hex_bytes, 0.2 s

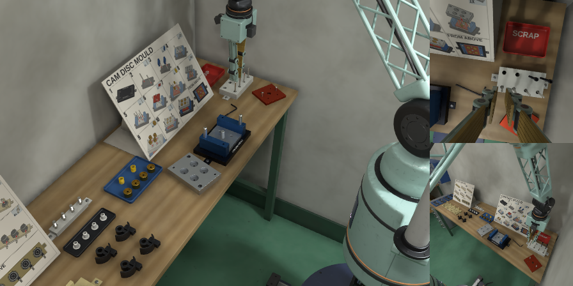R 88 1015 1473, 0 100 -2, 50 2 87, 18. Camera 1122, 1 68 73, 100 -1 0

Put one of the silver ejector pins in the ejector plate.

804805808800800800E52
